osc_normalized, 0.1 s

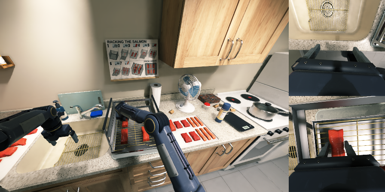R 682 76 265, 41 1 -91, 2 -100 0, 50. L 458 401 357, 1 -1 -100, 0 -100 1, 110. Base. Head -8 32. Camera 63 -10 887, 84 -12 -53, -14 -99 0

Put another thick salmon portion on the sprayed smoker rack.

[0.000, 0.000, 0.000, 0.000, 0.000, 0.000, -0.23, 0.000, 0.000, 0.000, 0.000, 0.000, 0.000, -1.00, 0.000, 0.000, 0.000, 0.000, 0.000]
